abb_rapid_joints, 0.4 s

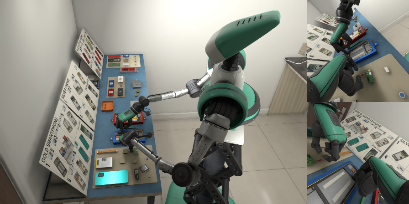R joints 26 14 -41 79 45 -36 -16, 526 46 884, 17 30 -94, 69 64 33, 0, tips 21 44 80, 18 47 124, 6 44 74, -10 40 66, -22 39 59. L joints 18 40 -34 98 63 -58 -35, 440 148 876, 0 0 -100, -51 86 0, 6, tips 17 -32 106, 18 -62 108, 6 -43 75, -10 -40 66, -21 -39 60. Torso joints 384. Base. Camera 88 1031 1941, 19 -76 -62, -97 -26 2
T_ROB_R: MoveAbsJ [26.1,13.6,-41.3,78.7,45.0,-35.9,-16.1], vmax, fine, tool0;
T_ROB_R: g_MoveTo 0.0;
T_ROB_R: Set_thumb [20.9,43.8,80.3];
T_ROB_R: Set_index [17.6,46.8,124.2];
T_ROB_R: Set_middle [5.7,43.7,74.2];
T_ROB_R: Set_ring [-10.1,39.9,66.5];
T_ROB_R: Set_little [-22.2,39.0,59.4];
T_ROB_L: MoveAbsJ [18.0,40.0,-33.9,97.7,62.6,-58.2,-34.7], vmax, fine, tool0;
T_ROB_L: g_MoveTo 6.0;
T_ROB_L: Set_thumb [17.3,-31.8,106.1];
T_ROB_L: Set_index [18.1,-62.4,107.6];
T_ROB_L: Set_middle [6.3,-43.3,74.5];
T_ROB_L: Set_ring [-9.9,-40.2,66.4];
T_ROB_L: Set_little [-20.8,-39.3,59.8];
Set_torso [384.1];
Set_base [0.0,0.0,0.0];

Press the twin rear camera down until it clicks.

T_ROB_R: MoveAbsJ [26.2,13.1,-41.4,78.3,44.6,-35.9,-15.9], vmax, fine, tool0;
T_ROB_R: Set_thumb [20.9,43.9,79.9];
T_ROB_R: Set_index [16.5,49.7,125.2];
T_ROB_R: Set_middle [5.7,43.7,74.1];
T_ROB_R: Set_ring [-10.1,39.9,66.6];
T_ROB_R: Set_little [-22.1,39.0,59.3];
T_ROB_L: MoveAbsJ [18.1,40.0,-33.8,97.6,62.6,-58.2,-34.8], vmax, fine, tool0;
T_ROB_L: g_MoveTo 6.2;
T_ROB_L: Set_thumb [17.4,-31.9,105.4];
T_ROB_L: Set_index [17.2,-63.1,107.6];
T_ROB_L: Set_middle [5.5,-43.4,74.2];
T_ROB_L: Set_ring [-10.0,-41.0,65.9];
T_ROB_L: Set_little [-20.6,-39.3,59.4];
